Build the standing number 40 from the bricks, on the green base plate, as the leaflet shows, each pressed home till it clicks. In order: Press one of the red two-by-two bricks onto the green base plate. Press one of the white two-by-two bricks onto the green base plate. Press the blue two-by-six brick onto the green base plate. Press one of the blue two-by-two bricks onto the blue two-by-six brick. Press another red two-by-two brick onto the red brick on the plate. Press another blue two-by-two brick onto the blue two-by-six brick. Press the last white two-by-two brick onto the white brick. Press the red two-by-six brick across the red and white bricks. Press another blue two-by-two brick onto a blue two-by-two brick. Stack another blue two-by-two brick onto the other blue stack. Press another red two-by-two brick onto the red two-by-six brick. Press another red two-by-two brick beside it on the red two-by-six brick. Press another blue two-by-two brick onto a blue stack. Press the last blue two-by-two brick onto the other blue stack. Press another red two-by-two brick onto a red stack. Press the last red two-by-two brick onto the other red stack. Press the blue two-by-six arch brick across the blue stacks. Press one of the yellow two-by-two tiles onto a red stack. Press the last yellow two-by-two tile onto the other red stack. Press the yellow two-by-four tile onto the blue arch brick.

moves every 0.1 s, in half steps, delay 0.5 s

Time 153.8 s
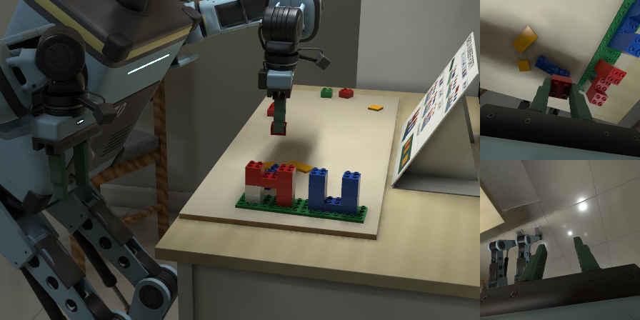C521 R434613526500600500460500408046e363590521 L516624626499600501482500402030e534567701

L493522486498502500500
L500516498
hold
hold
hold
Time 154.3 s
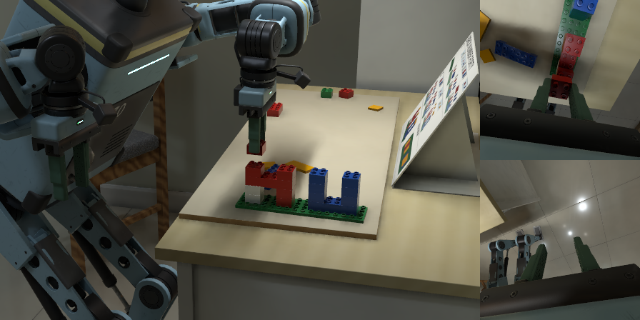C521 R434613526500600500460500408046e363590521 L506627608499600501471501404030e530569681

L500504500e498494498
L500508498500500498500
L500508498
L500508500
L502508500
L504506500
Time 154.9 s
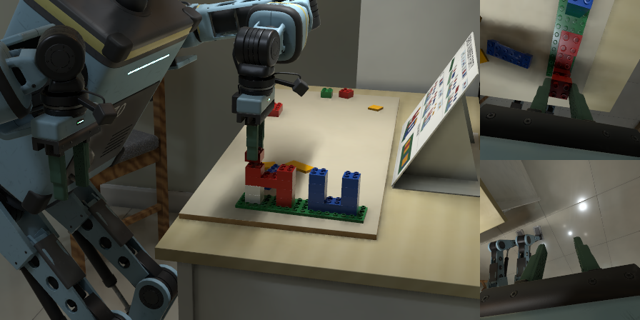C521 R434613526500600500460500408046e363590521 L506629608499600500471500404030e530570681

L502510500
L500516500
L500520500
L500520500
hold
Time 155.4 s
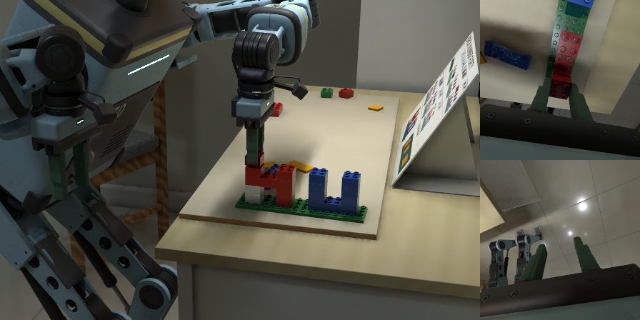C521 R434613526500600500460500408046e363590521 L506631607500600500471500404030e530570680

hold
L500510500
L500500500500500500516
hold
L500498500
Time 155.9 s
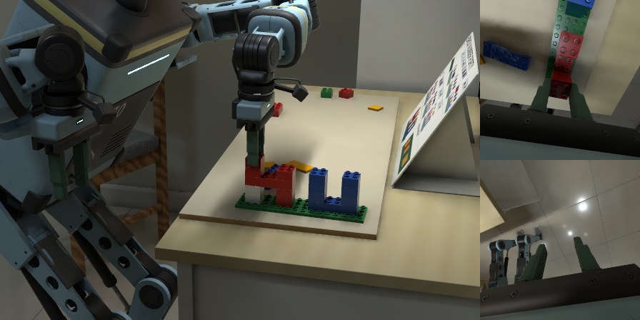C521 R434613526500600500460500408046e363590521 L506632607500600500470500404030e530571680

hold
L500494500
L502476504
L507458514500498500500
L517458547500492500500
L529468580500488500500
